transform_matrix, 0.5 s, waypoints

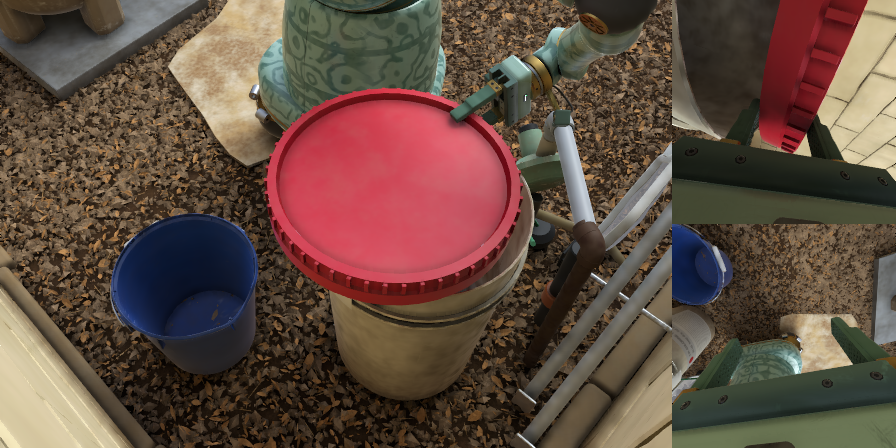R 479 -217 699, 1 -1 -100, 0 -100 1, 110. L 214 438 560, 92 -26 -28, 27 -5 96, 54. Camera 856 811 1326, -39 -41 -82, -70 71 -2
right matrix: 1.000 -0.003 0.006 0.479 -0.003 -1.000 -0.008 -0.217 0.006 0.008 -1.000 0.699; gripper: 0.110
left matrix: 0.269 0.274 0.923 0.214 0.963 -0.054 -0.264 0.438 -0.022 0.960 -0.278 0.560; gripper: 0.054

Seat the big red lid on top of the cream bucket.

right matrix: 1.000 -0.003 0.002 0.479 -0.003 -1.000 -0.003 -0.217 0.002 0.003 -1.000 0.699
left matrix: 0.302 0.259 0.917 0.162 0.953 -0.063 -0.295 0.462 -0.018 0.964 -0.266 0.562; gripper: 0.044
